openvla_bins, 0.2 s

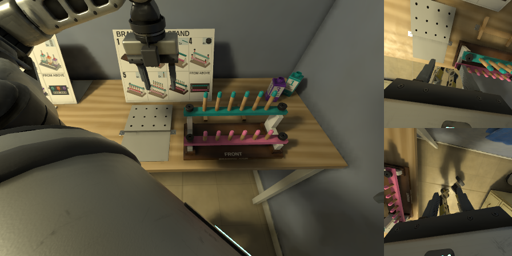R 334 133 227, 0 61 79, 42 72 -55, 42. L -87 -121 403, 0 60 80, 100 -2 1, 60. Base. Head 37 53. Camera 493, 0 -61 -79

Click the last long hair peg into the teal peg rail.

128 128 128 128 128 128 97 113 129 128 128 128 128 138 128 128 128 128 128
